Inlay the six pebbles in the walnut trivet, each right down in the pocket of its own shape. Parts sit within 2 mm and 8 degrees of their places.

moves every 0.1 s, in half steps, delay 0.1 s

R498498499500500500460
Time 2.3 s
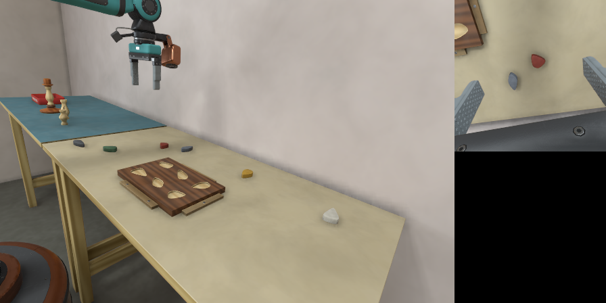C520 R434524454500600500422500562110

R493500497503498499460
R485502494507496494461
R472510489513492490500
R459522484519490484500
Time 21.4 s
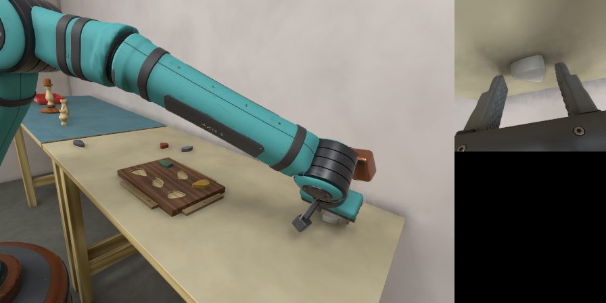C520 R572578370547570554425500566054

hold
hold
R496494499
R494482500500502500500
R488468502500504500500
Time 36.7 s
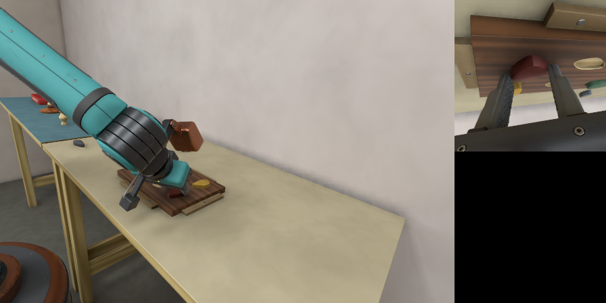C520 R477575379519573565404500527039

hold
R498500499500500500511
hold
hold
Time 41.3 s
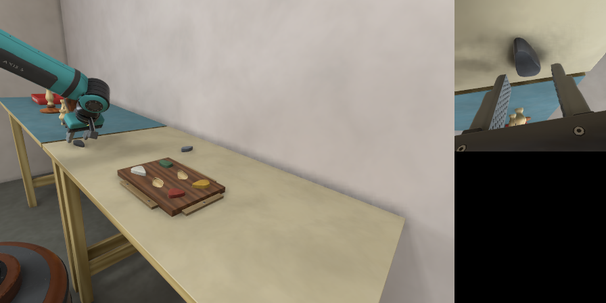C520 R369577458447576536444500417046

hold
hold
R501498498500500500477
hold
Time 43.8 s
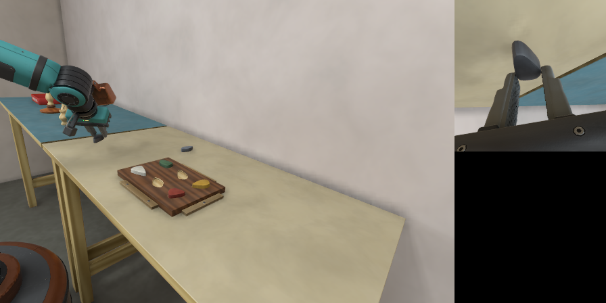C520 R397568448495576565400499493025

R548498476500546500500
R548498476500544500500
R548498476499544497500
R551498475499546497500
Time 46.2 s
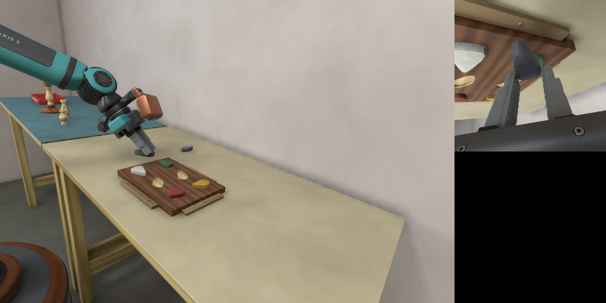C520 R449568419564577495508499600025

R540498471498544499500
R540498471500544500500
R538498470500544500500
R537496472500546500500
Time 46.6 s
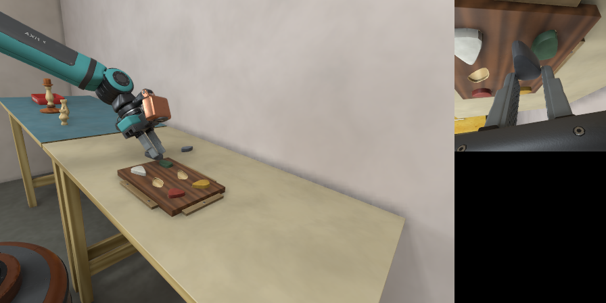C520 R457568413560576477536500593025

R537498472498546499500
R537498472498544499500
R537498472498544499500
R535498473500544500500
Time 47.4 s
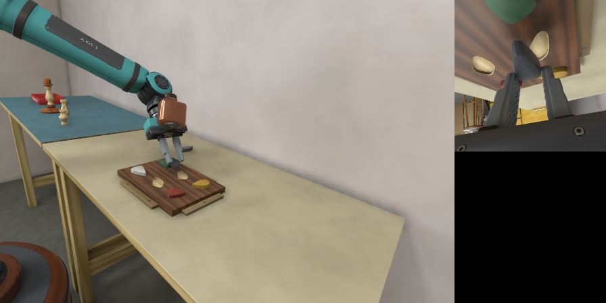C520 R471568403538577448581500558025

R522516483498530499500
R515518489500522500500
R507512494500512500500
R501508496
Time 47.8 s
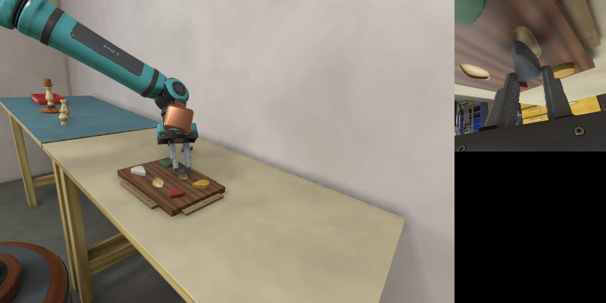C520 R476571400526576441592500540025

R498504499
hold
hold
hold
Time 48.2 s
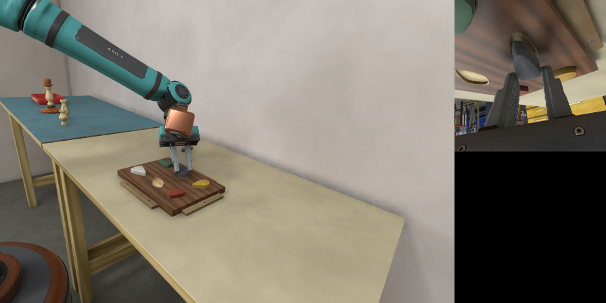C520 R477573400525576440592500538025

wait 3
R496496500
hold
hold
R498496499
hold
hold
R498500499500502500500
R498502499
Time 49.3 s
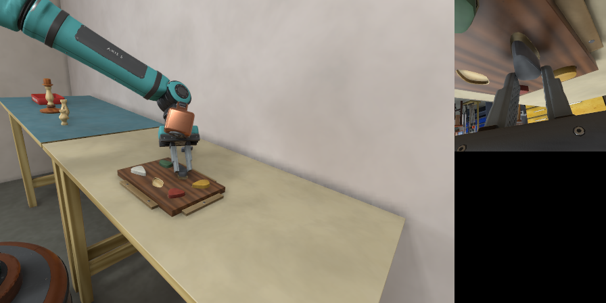C520 R476573400525576440592500538025

R499506497500504500500
R499506497
R498508499
R497508501
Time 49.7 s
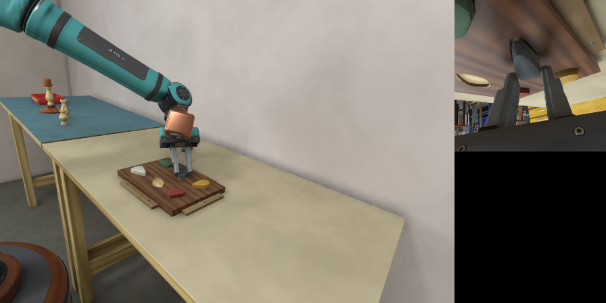C520 R477574399524576440593500537025

hold
R498502499
hold
hold
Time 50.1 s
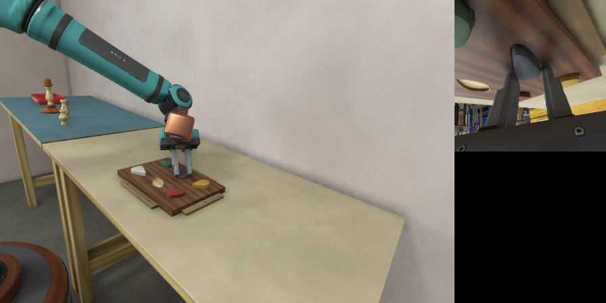C520 R477575399524576440593500537025

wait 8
R498498499500500500511
hold
hold
hold
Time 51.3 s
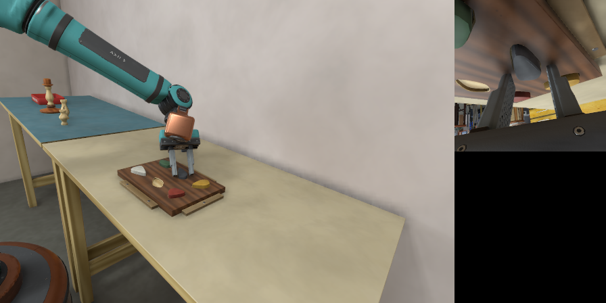C520 R477576399523576440593500537036

R497494501
R497482501
R495468507500498500538
R491458527500494500500
R490454552500490500500
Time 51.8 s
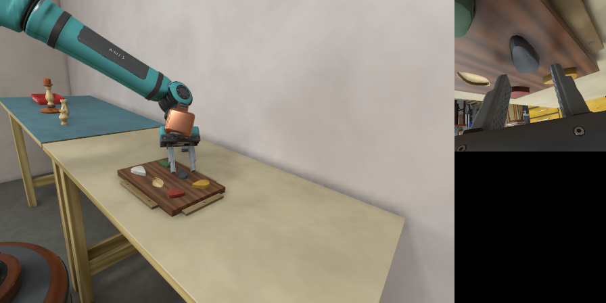C520 R476572400524576440593500537056

R487460581498484499500
R483470601498480499500
R479482612498476499500
R479490617499476497500
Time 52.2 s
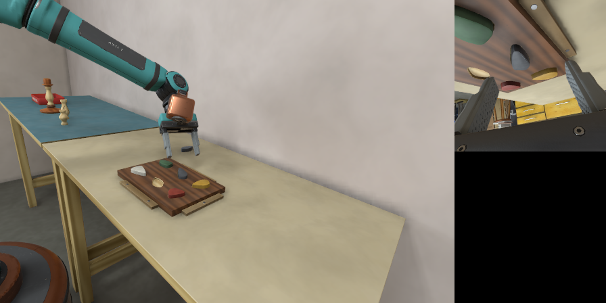C520 R474566416530576442588501547074

R478494618499476497500
R478498618499476497500
R480500621500474500500
R480504619500474500500
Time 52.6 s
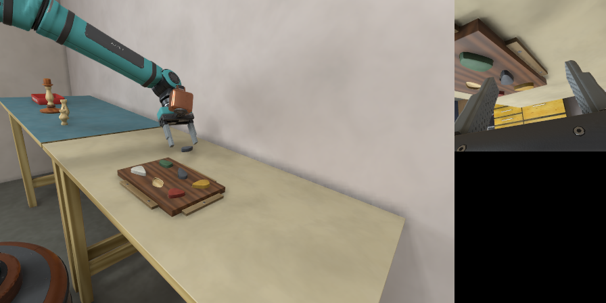C520 R471565437540574446580500560074

R480508619501476498500
R481512613501476498500
R482516598501480498500
R486518578500482500500
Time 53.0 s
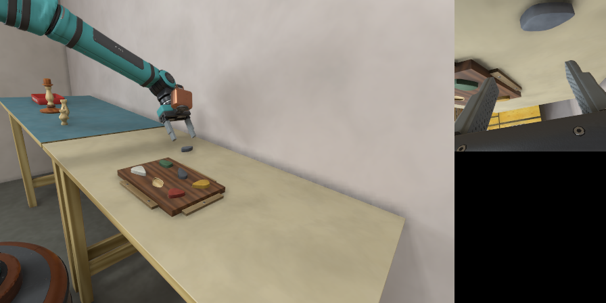C520 R467567459548574453570500571074

R490516552500488500500
R494510530
hold
hold
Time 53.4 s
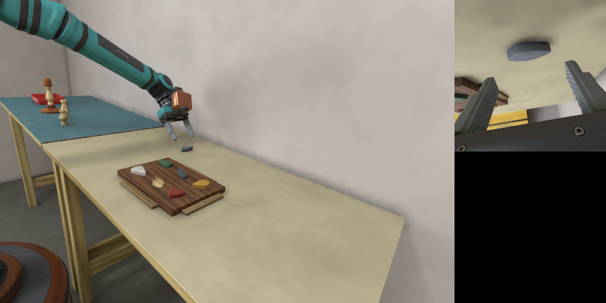C520 R466570468551574456565500576074

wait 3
R499498497
hold
hold
R501500498
R505510493
R511520489
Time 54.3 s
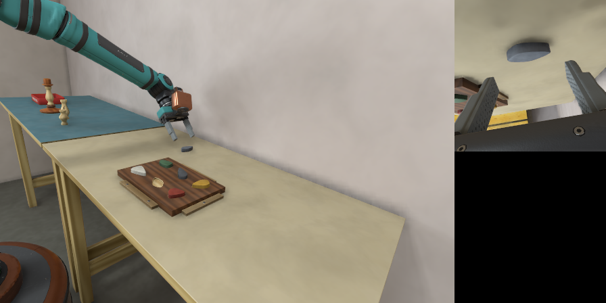C520 R466570468551574456565500576074

R517530485
R519532484
R517530483
R512520486
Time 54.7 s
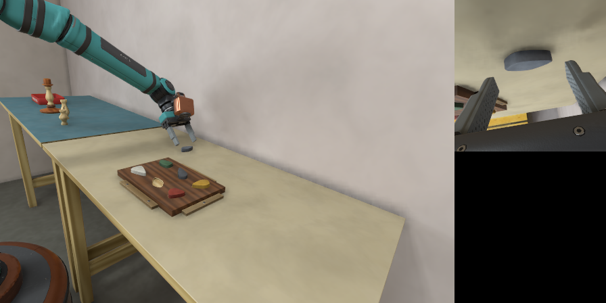C520 R469575466551574456565500576074

R506510491501498498500
R502502494
hold
hold
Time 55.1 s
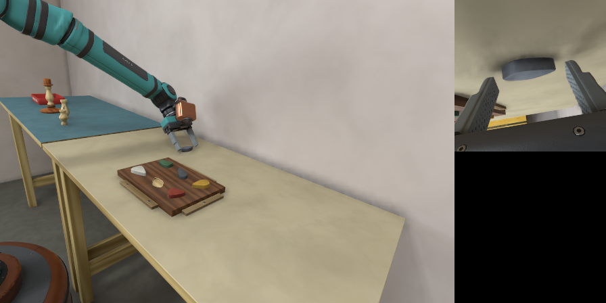C520 R470578464552573456564500576074

R500498500500500500478
hold
hold
hold
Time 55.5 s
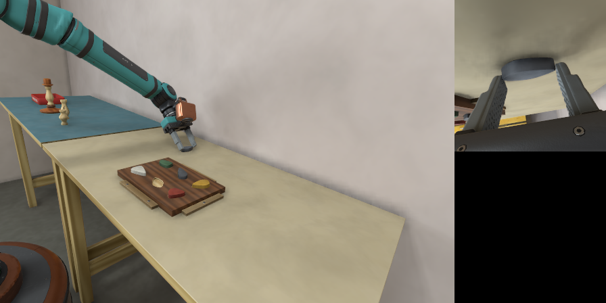C520 R471578464552573456564500577055

R499496497
R497484497500500500497
R497470490500498500500
R497458475500490500500
R496454455500480500500
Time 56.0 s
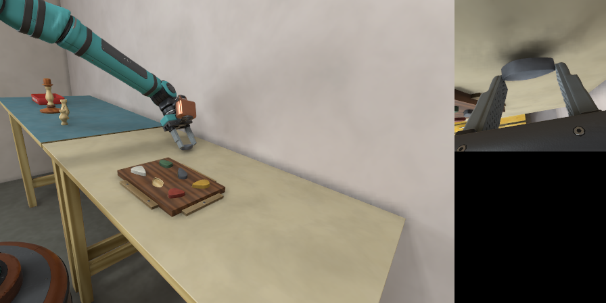C520 R470575464552573457564500577054

R494456433500468500500
R493464420500462500500
R493476411501458498500
R491488410501458498500
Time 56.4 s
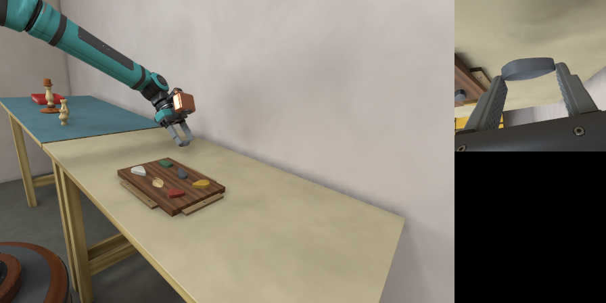C520 R470568451560574468547500588054

R491494410500456500500
R491496410500456500500
R491496410500456500500
R489498409501458498500
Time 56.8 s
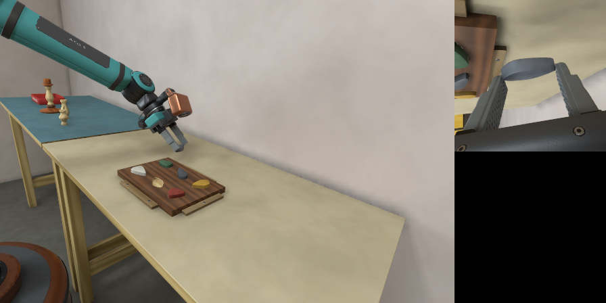C520 R469568435566574486521500598054

R487498409500458500500
R488498411500458500500
R489496420500462500500
R490496434501468498500
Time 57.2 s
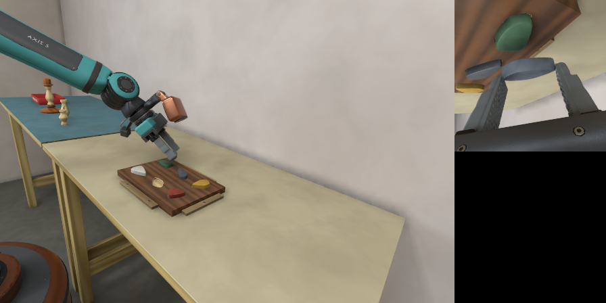C520 R467568419567574505494500600054

R490496440498472499500
R493498443498472499500
R492498445498474499500
R492500445500474500500
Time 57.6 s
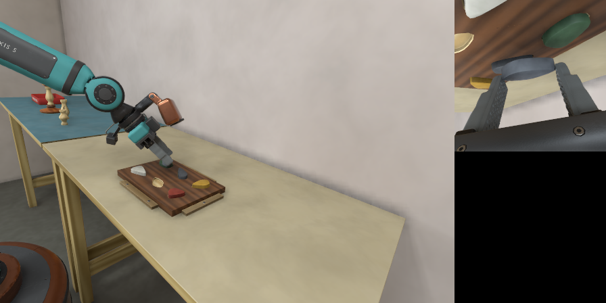C520 R465568407565574517475500597054

R492502445500474500500
R491506442500472500500
R491510442501472498500
R491514451501476498500
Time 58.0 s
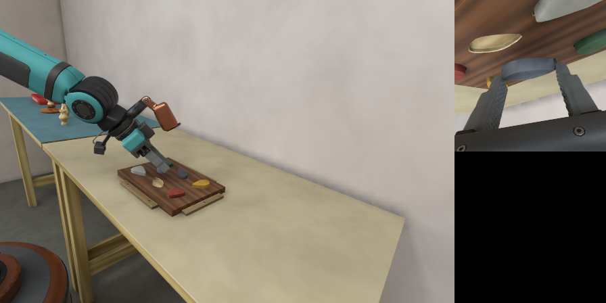C520 R464569397561574528459500591054

R494516461501480498500
R496514477
R496510488
hold
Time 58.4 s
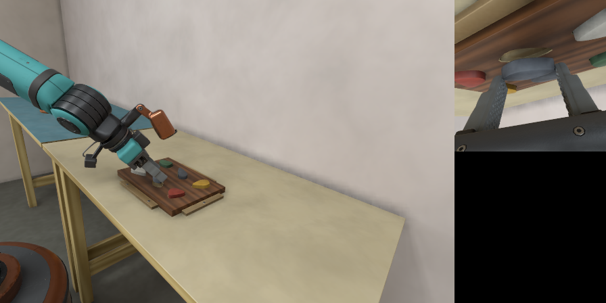C520 R463572391559573535449500586054

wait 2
R498498499
R498502499499498502500
R500506500
R500508500
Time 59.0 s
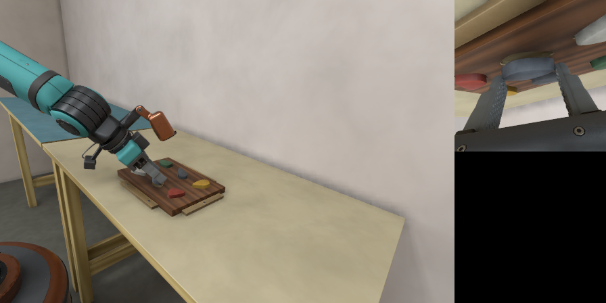C520 R463573391558573535449500586054

R500508500
R498508499
R498508499
R498506499
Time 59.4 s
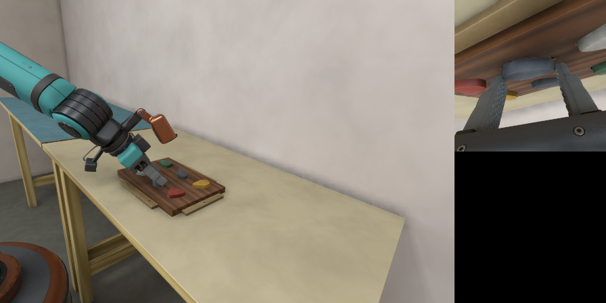C520 R463575391558574535449500586054

hold
hold
R498500499500498500511
hold
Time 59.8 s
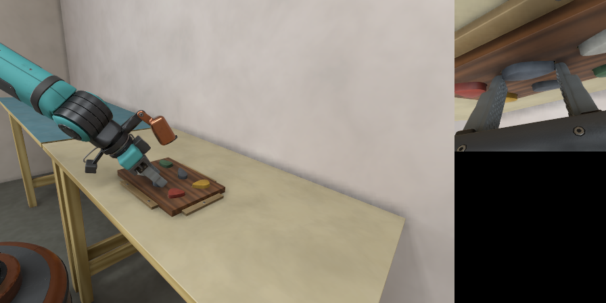C520 R463575391558574535449500586054

hold
hold
R498496499
R498486499500502500500
R497472497
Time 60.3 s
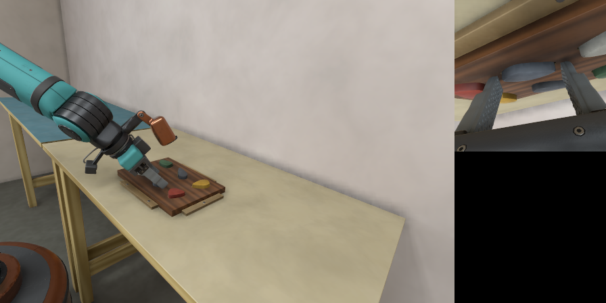C520 R463576391558574535448500585065

R488452493
R476440490500500500524
R460432486
R451432483
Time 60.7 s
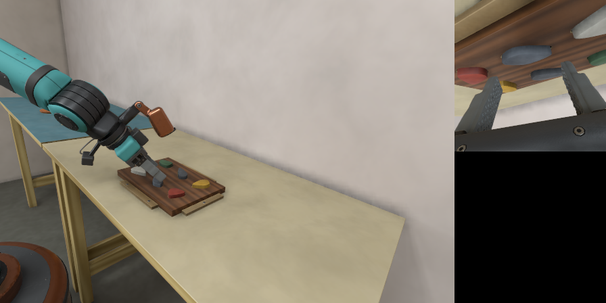C520 R461569390558574535449500586076

R447436481
R449444482
R461460484
R474474490
